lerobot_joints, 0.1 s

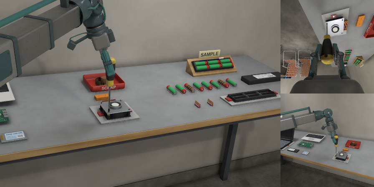R joints -43 96 128 128 -15 -85 52, 640 473 1001, 32 -6 -95, 16 99 -1, 33. Torso joints 648. Camera 193 -714 1501, 39 82 -42, 91 -40 7
{"j1.pos": -43.2, "j2.pos": 96.2, "j3.pos": 127.5, "j4.pos": 127.5, "j5.pos": -15.2, "j6.pos": -84.9, "j7.pos": 52.5, "grip.pos": 34, "t1.pos": 648.4}

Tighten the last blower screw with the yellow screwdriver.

{"j1.pos": -44.1, "j2.pos": 95.8, "j3.pos": 138.4, "j4.pos": 138.4, "j5.pos": -18.1, "j6.pos": -90.1, "j7.pos": 71.1, "grip.pos": 0, "t1.pos": 648.2}
